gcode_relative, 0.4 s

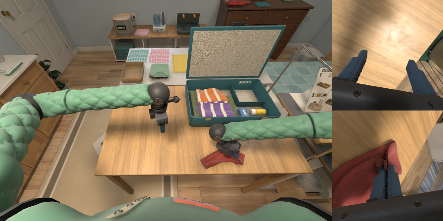R 416 -397 827, -30 -60 -74, -34 -66 67, 3. L 507 14 1022, 0 0 -100, -96 -27 0, 71. Base. Head 0 52. Camera 122 -20 1620, 62 1 -79, 0 -100 -1

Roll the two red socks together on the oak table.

T1 G91 G1 X1.3 Y4.8 Z0.2 A-0.2 B0.2 C0.0 S3.8
